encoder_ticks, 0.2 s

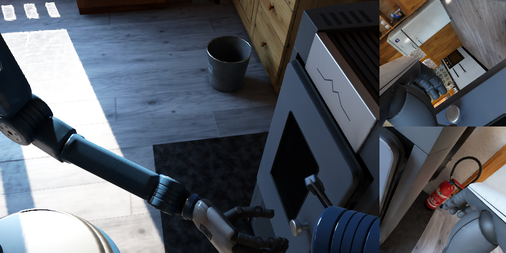R joints 52 52 -59 105 -140 70 -130, 780 -293 791, 0 0 -100, 100 0 0, 136, tips 21 -15 175, 30 148 177, 6 149 178, -18 150 173, -40 147 146. L joints 1 4 -35 85 -23 5 -64, 708 -96 613, 100 1 -2, 0 100 4, 68, tips 22 -22 176, 30 -110 178, 5 -112 178, -18 -111 173, -39 -115 155. Torso joints 298. Camera 432 -455 1431, 12 66 -74, 99 -16 2
2637,2634,1376,3242,459,2841,568,136,21,-15,175,30,148,177,6,149,178,-18,150,173,-40,147,146,2060,2093,1652,3016,1785,2106,1317,68,22,-22,176,30,-110,178,5,-112,178,-18,-111,173,-39,-115,155,298

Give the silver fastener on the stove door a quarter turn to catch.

2637,2634,1376,3242,458,2842,568,136,21,-15,175,30,148,177,6,149,178,-18,150,173,-40,147,146,2011,2110,1653,3080,1776,2093,1311,85,22,-12,176,30,-120,178,5,-121,178,-18,-121,173,-38,-120,155,298
